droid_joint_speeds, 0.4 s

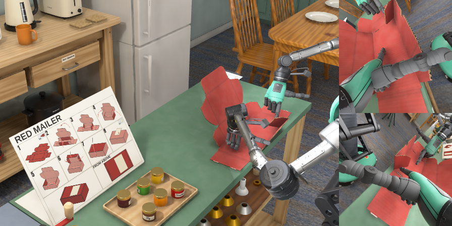R joints 102 54 -112 99 117 -59 -68, 456 -181 841, 3 -16 -99, -18 97 -16, 70, tips 122 2 32, 29 139 102, 6 34 82, -9 30 78, -19 32 72. L joints 43 43 -43 104 66 -81 -32, 460 150 809, -6 23 -97, -28 93 24, 80, tips 122 -1 32, 27 -157 73, 8 -34 82, -8 -30 78, -19 -32 72. Torso joints 234. Base. Camera -159 1433 1805, 51 -70 -50, -80 -60 1

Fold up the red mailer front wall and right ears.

[0.00, -0.02, 0.00, 0.01, -0.03, 0.00, 0.01, 0.25, 0.000, 0.000, 0.000, -0.027, 0.002, 0.002, 0.000, 0.000, 0.000, 0.000, 0.000, 0.000, 0.000, 0.000, 0.000, 0.00, 0.00, 0.00, 0.01, 0.00, 0.00, 0.00, 0.20, 0.000, 0.000, 0.000, 0.017, 0.003, 0.001, -0.009, 0.001, 0.001, 0.000, 0.000, 0.000, 0.000, 0.000, 0.000, -0.001, 0.000, 0.000, 0.000]
